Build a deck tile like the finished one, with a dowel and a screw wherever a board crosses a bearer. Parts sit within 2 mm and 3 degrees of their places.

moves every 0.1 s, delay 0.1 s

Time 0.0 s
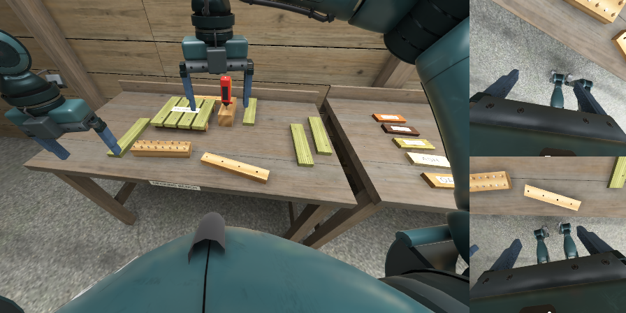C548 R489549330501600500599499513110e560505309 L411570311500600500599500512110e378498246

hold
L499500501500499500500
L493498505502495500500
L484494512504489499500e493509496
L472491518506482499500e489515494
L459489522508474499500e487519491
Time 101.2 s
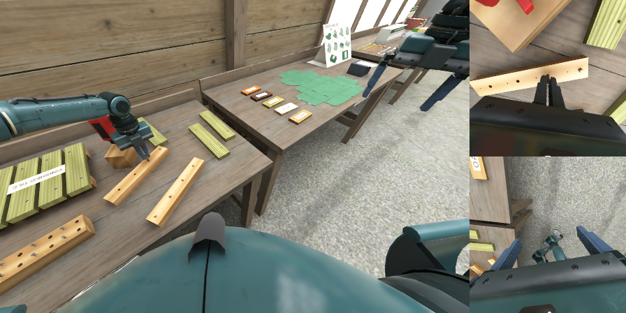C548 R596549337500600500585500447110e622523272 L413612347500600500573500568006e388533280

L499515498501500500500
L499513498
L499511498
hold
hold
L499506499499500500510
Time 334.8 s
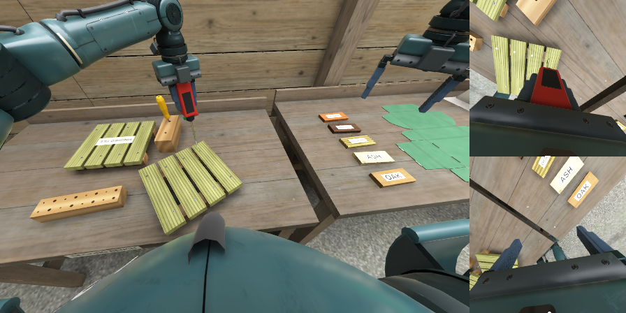C548 R596550337500600500585500447110e623523272 L461565358500600500581500558042e420520296

hold
hold
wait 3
L499499499
hold
hold
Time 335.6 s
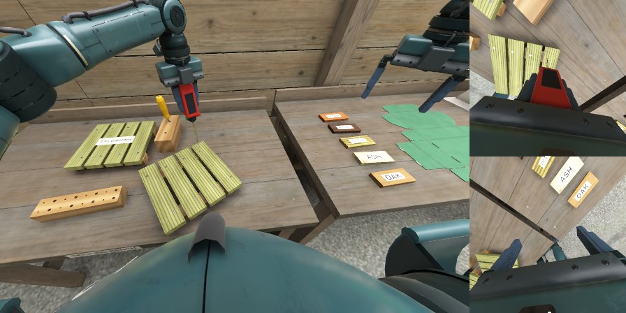C548 R596550337500600500585500447110e623523272 L461565358500600500581500558042e421521296

hold
L501505498501500501500
L501510496503500502500
L500513497
L500512499
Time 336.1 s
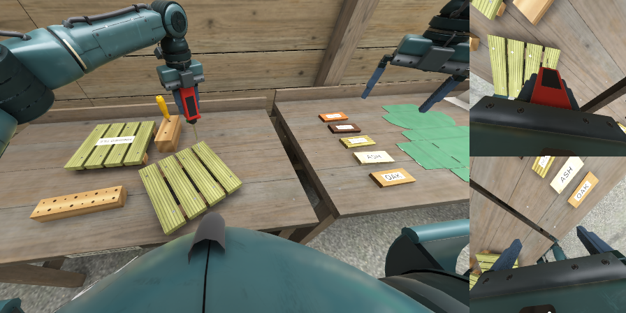C548 R596550337500600500585500447110e623523272 L462568358499600502581500558042e419521296

L500513500
L500514500
L500513500
L500510500
hold
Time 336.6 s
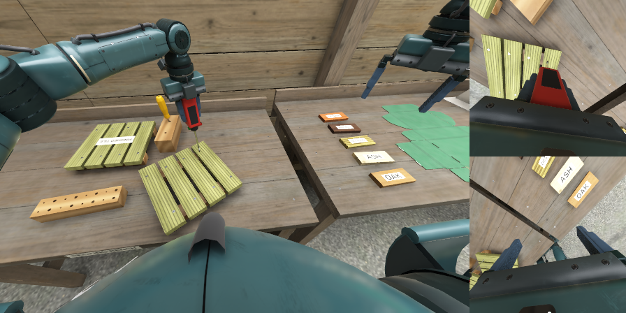C548 R596550337500600500585500447110e623523273 L462574358499600503581499558042e418525297

L499510499
hold
hold
hold
L500510500
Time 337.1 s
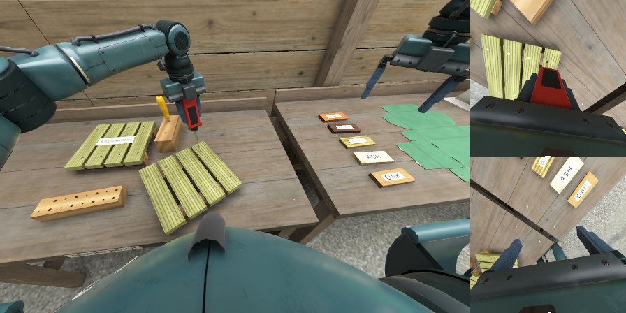C548 R596550337500600500585500447110e623523273 L462574358499600503581499558042e417525297

L500513500
L499515500
L499516500
L499517500
L499518500
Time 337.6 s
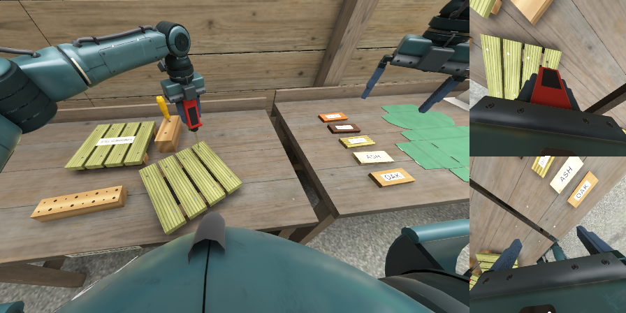C547 R596550337500600500585500447110e623523273 L462575358499600503581499559042e417526297

hold
L499518501
L500518501
L500518500
L499518500
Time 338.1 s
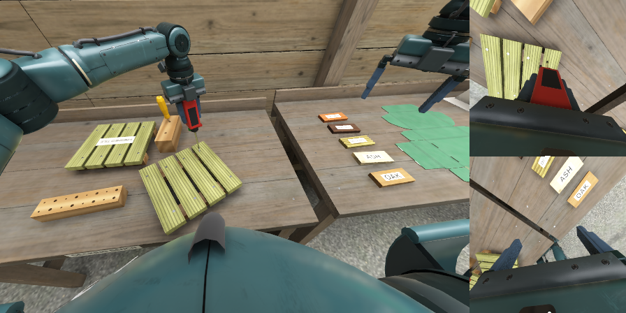C547 R596550338500600500585500447110e623523273 L462575358499600503581499559042e417526297

L499518500
L499519501
hold
hold
hold
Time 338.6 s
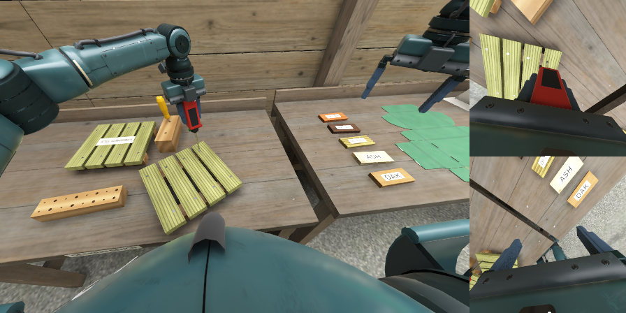C547 R596550338500600500585500447110e622523273 L461576358499600503581499559042e417526297

L499518500
L499519500
hold
hold
hold
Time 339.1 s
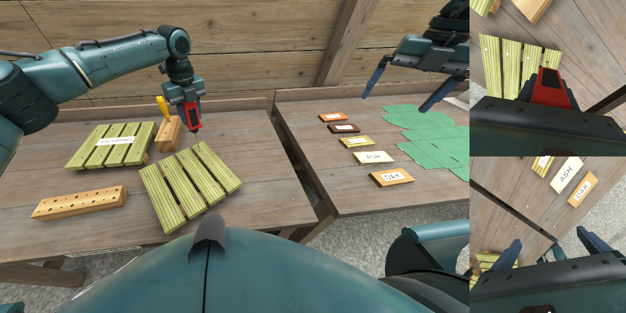C547 R596550338500600500585500447110e622523273 L461576358499600504581499559042e417526297

L499519501
hold
hold
hold
L500519500
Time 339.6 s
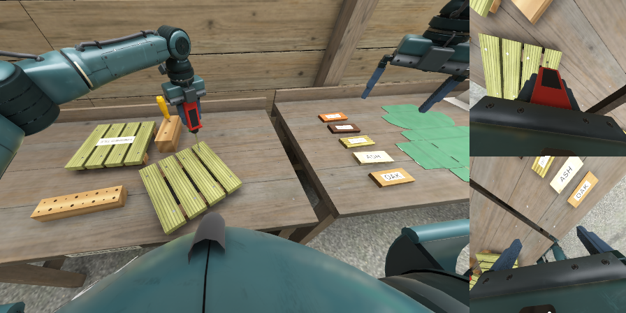C547 R596550338500600500585500447110e622523273 L461577358499600503581499559042e417527297

hold
hold
hold
L499519501
hold
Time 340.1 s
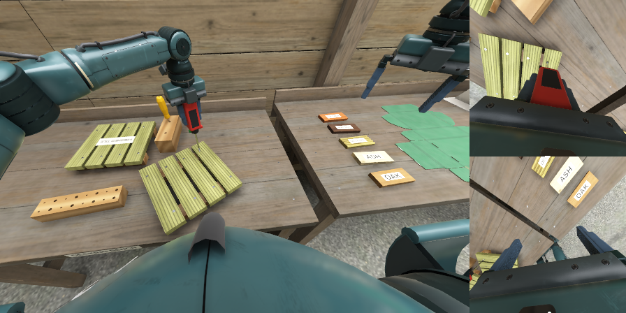C547 R596550338500600500585500447110e622523273 L462577358499600503581499559042e417527297

hold
hold
L499519500
hold
hold
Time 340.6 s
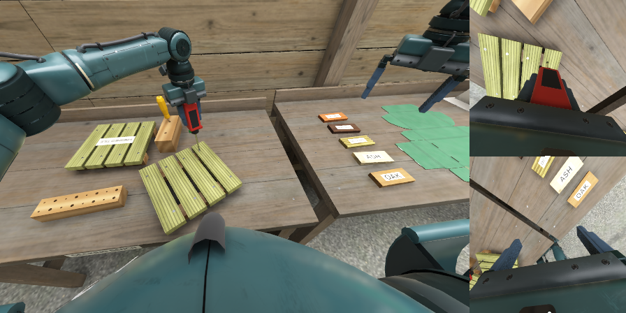C547 R596550338500600500585500447110e622523273 L461578358499600503580499559042e417527297

L499519501
hold
L500519500499502501500
hold
hold
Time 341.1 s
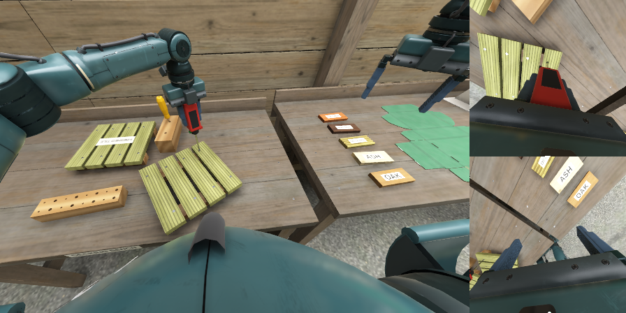C547 R596550338500600500585500447110e622523273 L462578358499600503580499559042e417527297

L499519501
hold
hold
L499519500
hold
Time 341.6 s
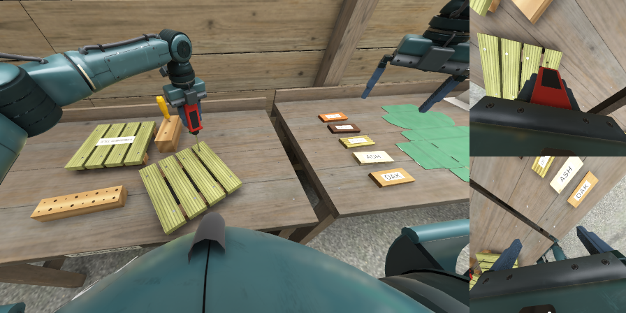C547 R596550338500600500585500447110e622523273 L462578358499600503580499560042e417527297

hold
L499519500
hold
L499519500
hold
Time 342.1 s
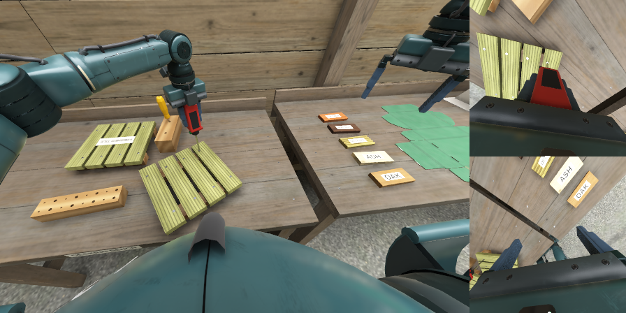C547 R596550338500600500585500447110e622523273 L462579358499600503580499560042e417528297

L499519501
hold
L499519500
L499519500
hold
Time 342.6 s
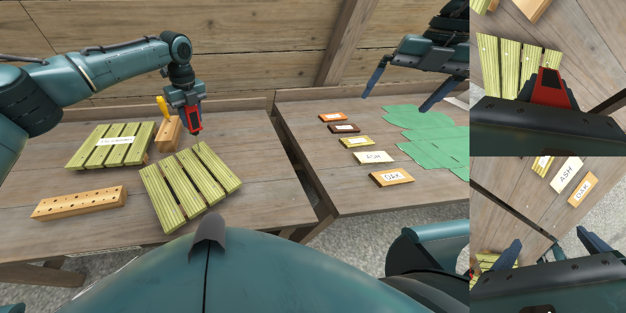C547 R596550338500600500585500447110e622523273 L462579358499600503580499560042e417528297

L499519500
L499519500
hold
L499519501
L499520501
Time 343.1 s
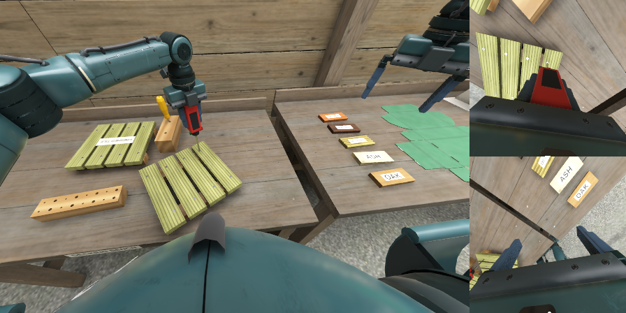C547 R596550338500600500585500447110e622523273 L462580358499600503580499560042e417528297

hold
L499519500
hold
L499519500
hold
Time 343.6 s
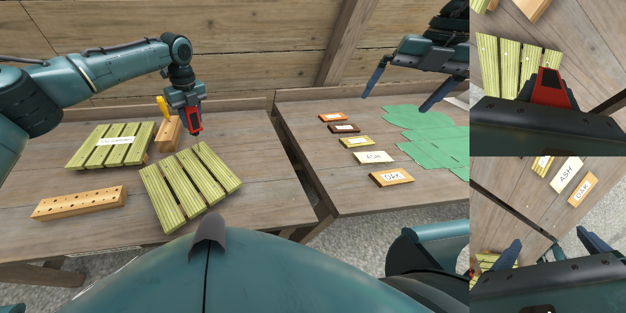C547 R596550338500600500585500447110e622523273 L462580358499600503580499560042e417528297

L499520500
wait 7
L499509500
L499499500
L495490499
L488484498
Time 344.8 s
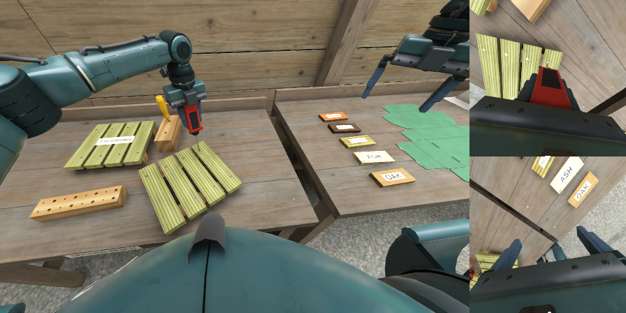C548 R596550337500600500585500447110e623523272 L461578357499600502581499558042e416527296

L474483497500503501500
L463488496499507500500
L454492496499509499500
L450493495499509499500e470497485
L449493494499508500500e471495482
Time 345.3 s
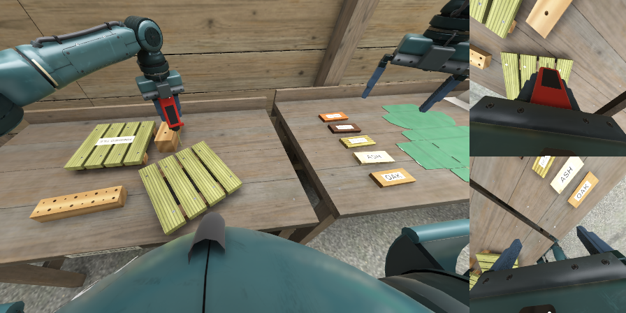C548 R596550337500600500585500447110e623523272 L443573356499600502587500549042e407526292

L449492494499508500500
L449492495499508500500
L448493495500508500500
L448494495500508500500
L451494495499508500500
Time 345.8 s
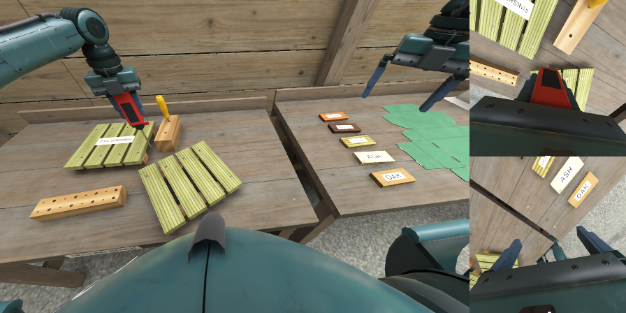C548 R596550337500600500585500447110e623523272 L412568352500600501594500534042e391525281

L462495496499506500500e491497492
L475496497500504500500e493496492
L487497498
hold
hold
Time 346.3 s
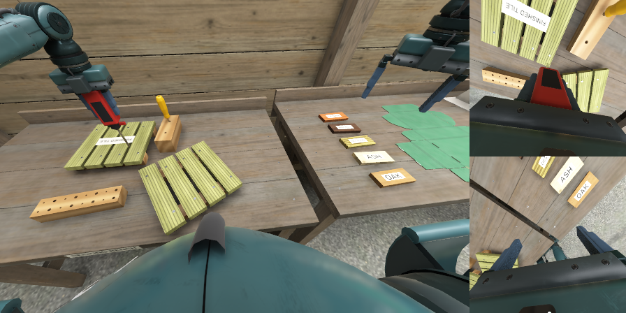C548 R596550337500600500585500447110e623523272 L400567351500600500596500528042e387525278

hold
hold
hold
L501499501
hold
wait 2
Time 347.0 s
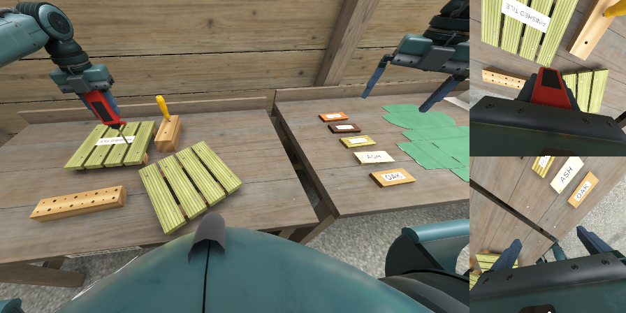C548 R596550337500600500585500447110e623523272 L400567351500600500596500528042e388525278

B503500495
B511500481
B522501463
B530501451
L501500501 B530501450
B524501460
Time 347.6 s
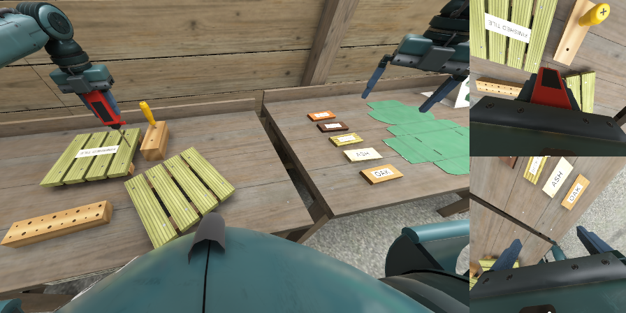C548 R596550337500600500585500447110e623523272 L400567351500600500596500528042e388525278

B513501478
hold
hold
hold
hold
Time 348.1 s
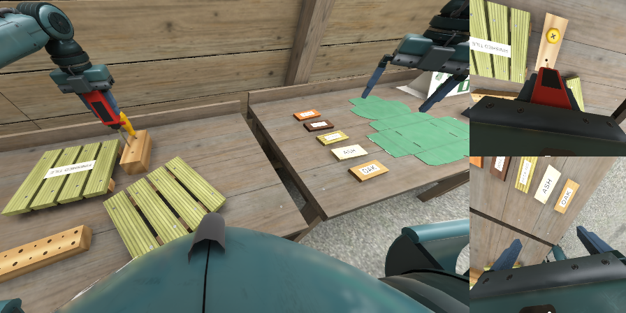C548 R596550337500600500585500447110e623523273 L400567351500600500596500528042e388525278

hold
hold
L500502502
L500506504500501500500
L500508503
